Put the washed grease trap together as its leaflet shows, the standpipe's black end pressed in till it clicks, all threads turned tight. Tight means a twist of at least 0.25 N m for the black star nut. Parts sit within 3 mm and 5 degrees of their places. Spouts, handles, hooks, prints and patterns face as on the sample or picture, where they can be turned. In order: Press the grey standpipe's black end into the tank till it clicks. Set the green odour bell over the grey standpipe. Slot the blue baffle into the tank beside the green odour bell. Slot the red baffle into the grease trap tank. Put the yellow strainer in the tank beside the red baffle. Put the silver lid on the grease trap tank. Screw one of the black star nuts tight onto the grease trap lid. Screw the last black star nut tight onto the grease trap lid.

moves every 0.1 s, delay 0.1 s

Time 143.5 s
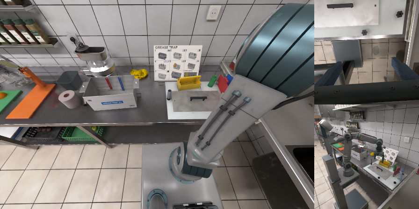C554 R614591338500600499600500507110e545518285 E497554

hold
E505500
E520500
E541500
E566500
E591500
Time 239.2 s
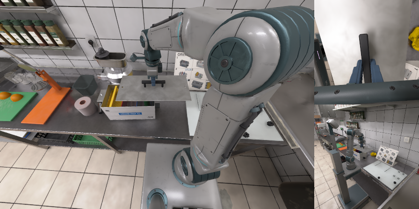C555 R492605361501600501499499600016e532519286 E503554

R447501505e477512526
R447504505499499501500e474514526
R449509505
R458515505
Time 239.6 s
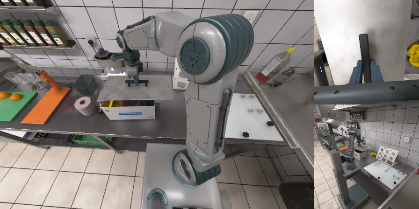C555 R468607363501600500498500600016e523524298 E503554

R470519503
R485516501500499500500
R496510500500499500500
R502502500
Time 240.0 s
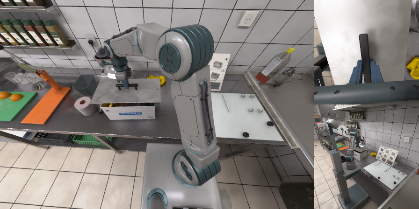C555 R454616364501600499497501600016e515530306 E503554

hold
R501495500
hold
hold
hold
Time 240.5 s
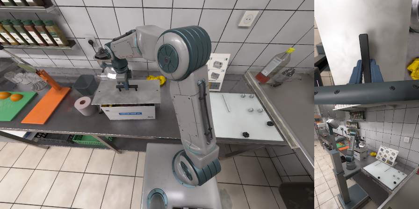C555 R454618365501600499497501600016e514530306 E503554

R501494499
R502494498
hold
hold
hold
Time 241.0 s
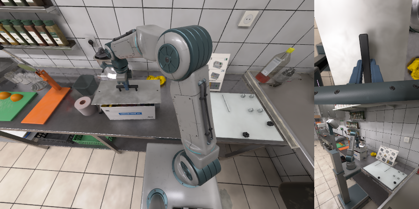C555 R455618364500600499497501600016e515530306 E503554

R500500500
R500505499
R501507499
R501505499
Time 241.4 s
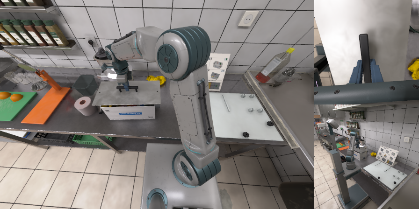C555 R454621364500600499497501600016e514531307 E503554

R501503499
R501501499
R501498499
hold
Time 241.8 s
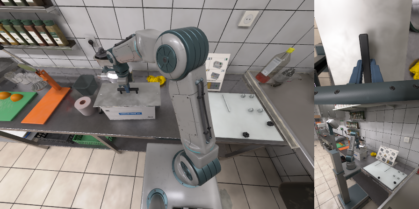C555 R455624364500600499497501600016e514531308 E503554

hold
R500497499
R500500499
R501501500
R501500500
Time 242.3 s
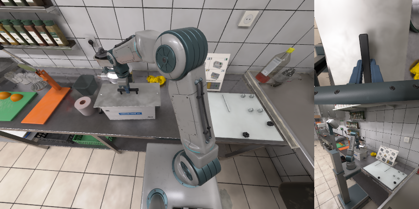C555 R454625364500600499497501600016e514532308 E503554

R501498499
R501502499500500500513
hold
hold
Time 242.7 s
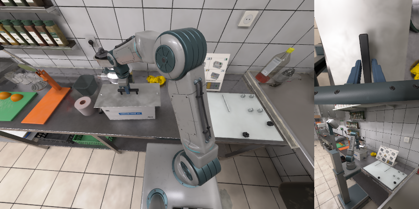C555 R454626365500600499497501600029e513532309 E503554

hold
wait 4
R499500500
hold
hold
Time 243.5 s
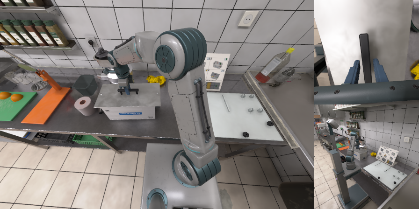C555 R454626365500600499497501600029e513532309 E503554

hold
R501494500
R501487500
R502479499
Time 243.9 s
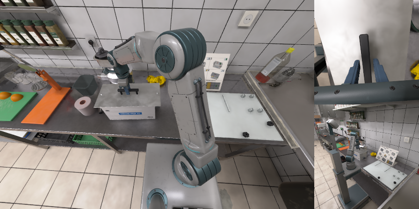C555 R454626365500600499497501600029e513532309 E503554

R506475498
R519475495
R533478491
R544484487
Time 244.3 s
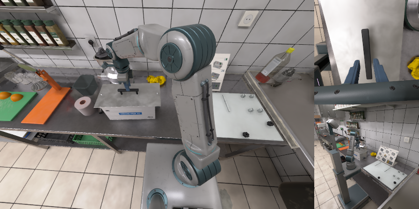C555 R458616364500600499497501600029e517528304 E503554

R550490485
R553494485500499500500
R553497485
R553499485
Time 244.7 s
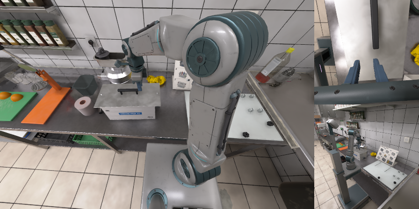C555 R478611358500600500496500600029e528521291 E503554

R553501485
R553502485
R552503485
R552504485
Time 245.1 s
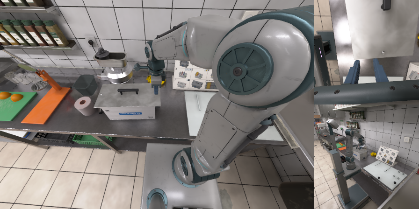C555 R501611352499600500496500600029e535517277 E503554

R552505485499499499504
R553505485
R553506485500499500505
R552507485
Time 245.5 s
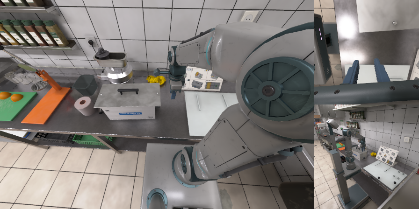C555 R524613345500600499495501600033e538516267 E503554

R552507485500500499504
R552508486
R552509486500500499505
R552509485
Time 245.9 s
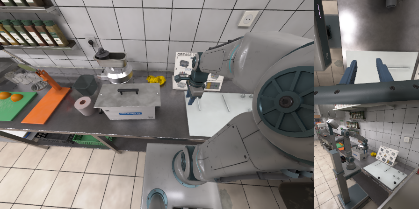C555 R547616339500600500494500600042e540516261 E503554

R552510485500499500505
R552511485
R552511486500500499503
R551511486500500499500
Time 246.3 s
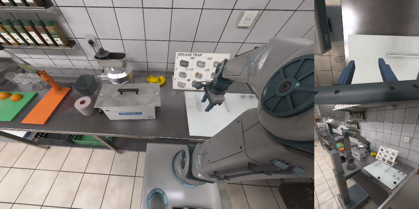C555 R569621333499600500493500600052e541516262 E503554

R551512486
R551514486
R551514486
R551515486500499499500
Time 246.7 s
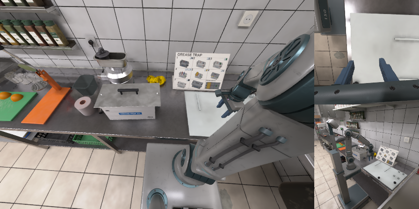C555 R591626326499600500493500600055e546516270 E503554

R550516486
R550517486
R550518486
R549520486500499500500
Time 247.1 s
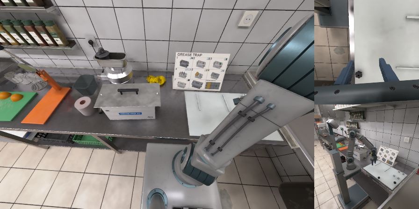C555 R613633320499600500493500600055e555519283 E503554

R548523486
R546526487e542518515
R543528488e545518505
R536530489e543518498
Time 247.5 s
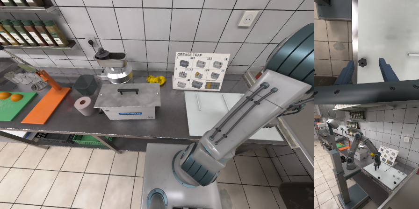C555 R634643314499600500492500600055e571526293 E503554

R527530492e537517496
R515524496e525513496
R506515499e514508497
R500507500e506503499
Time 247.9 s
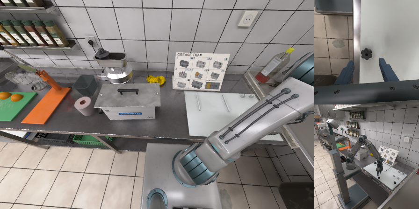C555 R646656311499600500492500600055e587534292 E503554

Re501500500
hold
R500500500
hold
